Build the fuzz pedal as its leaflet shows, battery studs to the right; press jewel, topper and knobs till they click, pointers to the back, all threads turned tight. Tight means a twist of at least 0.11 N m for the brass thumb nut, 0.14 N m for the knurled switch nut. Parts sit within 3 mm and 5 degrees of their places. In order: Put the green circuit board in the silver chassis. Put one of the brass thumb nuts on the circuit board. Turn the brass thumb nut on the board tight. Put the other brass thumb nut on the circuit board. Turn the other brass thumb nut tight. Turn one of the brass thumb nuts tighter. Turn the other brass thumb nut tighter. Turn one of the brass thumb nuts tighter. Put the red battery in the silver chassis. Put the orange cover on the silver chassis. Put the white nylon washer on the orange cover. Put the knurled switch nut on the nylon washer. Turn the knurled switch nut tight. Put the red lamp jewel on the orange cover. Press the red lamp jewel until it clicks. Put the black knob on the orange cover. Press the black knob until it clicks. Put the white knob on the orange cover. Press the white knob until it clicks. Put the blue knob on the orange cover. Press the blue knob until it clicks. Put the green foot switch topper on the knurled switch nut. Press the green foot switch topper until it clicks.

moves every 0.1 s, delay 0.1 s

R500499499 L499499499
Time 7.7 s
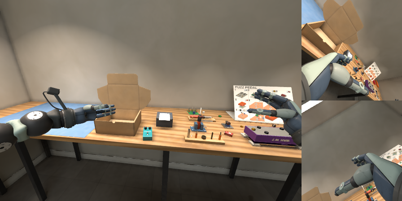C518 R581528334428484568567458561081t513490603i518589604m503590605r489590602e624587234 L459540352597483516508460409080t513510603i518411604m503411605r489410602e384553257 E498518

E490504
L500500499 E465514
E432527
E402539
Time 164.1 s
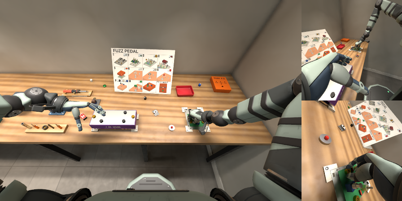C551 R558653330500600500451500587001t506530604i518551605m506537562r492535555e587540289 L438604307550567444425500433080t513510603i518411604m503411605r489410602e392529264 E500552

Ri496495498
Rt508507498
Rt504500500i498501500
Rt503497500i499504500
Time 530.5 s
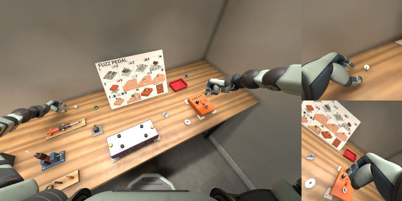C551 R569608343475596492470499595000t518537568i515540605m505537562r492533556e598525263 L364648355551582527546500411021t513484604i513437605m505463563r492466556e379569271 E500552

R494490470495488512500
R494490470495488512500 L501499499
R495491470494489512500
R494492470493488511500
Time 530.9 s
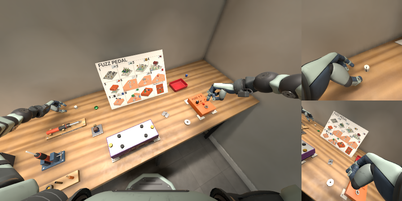C551 R565603330460589480454500589000t518537568i515540605m505537562r492533556e605528255 L364648355551582526546500411021t513484604i513437605m505463563r492466556e380569271 E500552

R493493470493488511500
R494494470493488511500
R494498470492488511500
R494502471492489510500
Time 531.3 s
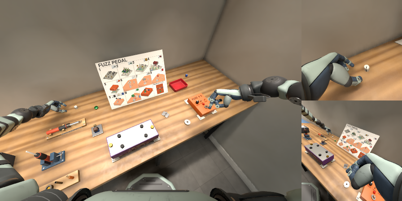C551 R562601317452579462438499579000t518537568i515540605m505537562r492533556e610532252 L364648355551582527546500411021t513484604i513437605m505463563r492466556e380569271 E500552

R494505473492490509500
R494505477493490507500
R496504483494493505500
R498503489496496504500
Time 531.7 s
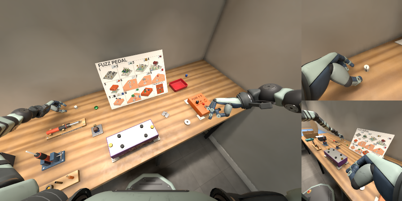C551 R559603306449568447428500569000t518537568i515540605m505537562r492533556e612535252 L364648355551582526546500411021t513484604i513437605m505463563r492466556e379569271 E500552

R499501493
R500500497500499500500
hold
R500500499500500500500
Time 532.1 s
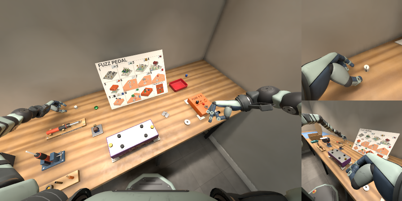C551 R559603305450567446427500568000t518537568i515540605m505537562r492533556e612536253 L364648355551582527546500411021t513484604i513437605m505463563r492466556e379569271 E500552

L502500500t500498500i500501500
R501499499 L508503506500498500500t500496500i500503500m500500499
L514506513500497500500t500494499i500506499m500500497r500500498
L517510516500497500500t500499500i499500500m499500500r500500499
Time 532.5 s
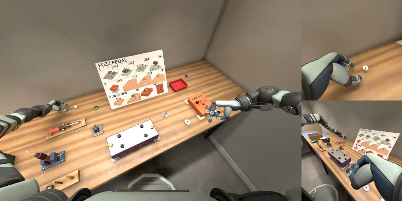C551 R559603305449567446427500568000t518537568i515540605m505537562r492533556e612536253 L367650358550582528548500412016t513481604i513440605m506463561r492466555e381569273 E500552

L516512514500497500500t500502500i500499500m500500501r500500501
L512513509r500500501
L508512504500499500500
L504507501
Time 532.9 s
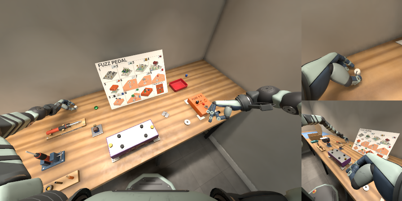C551 R559603305449567446427500568000t518537568i515540605m505537562r492533556e612536252 L372656362550582529550500414019t513482604i513439605m505463562r492466556e384573278 E500552

hold
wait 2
Lt500496500i500502500
Lt500495500i500504500
Lt500495500
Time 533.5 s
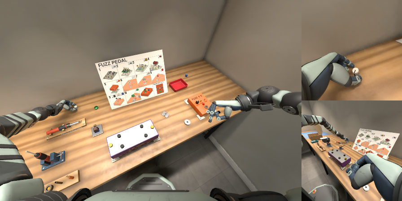C551 R559603305449567446427500568000t518537568i515540605m505537562r492533556e612536252 L372656363550582529551500414016t513481604i513440605m506463562r492466556e384573278 E500552

Lt500496500i500504500
Lt500496500i500504500
Li500504500
Lt500497500i500504500
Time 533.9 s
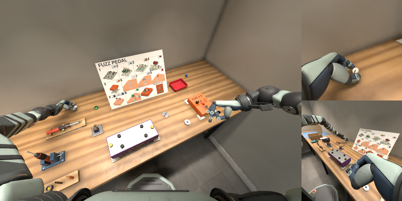C551 R559603305449567446427500568000t518537568i515540605m505537562r492533556e612536252 L372656363550582529551500414009t513476604i513445605m506463562r492466556e384573278 E500552

Lt500496500i500504500
Lt500498499i500502499
Lt500494498i501506498m500500498r500500498
Lt500490497i501510497m500500497
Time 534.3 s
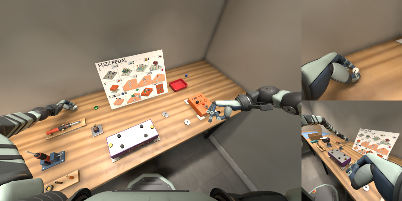C551 R559603305449567446427500568000t518537568i515540605m505537562r492533556e612536252 L372656363550582529551500414006t513474604i513447605m506463561r492466555e384573278 E500552

Li501509497r500500497
Lt501490497m500500497
Lr500500498
Lm500500497r500500498
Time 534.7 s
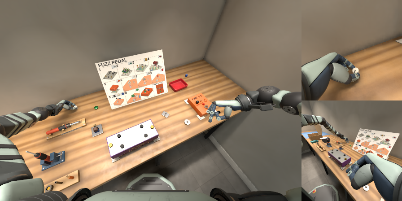C551 R559603305449567446427500568000t518537568i515540605m505537562r492533556e612536252 L372656363550582529551500414005t513473604i513447605m506463558r492466552e384573278 E500552

Lr500500498
hold
R496500497500499500500 L500498499i502509498m500500498r500500498
R489500493500498500500 L500496499
R480500488499496501500 L500493499
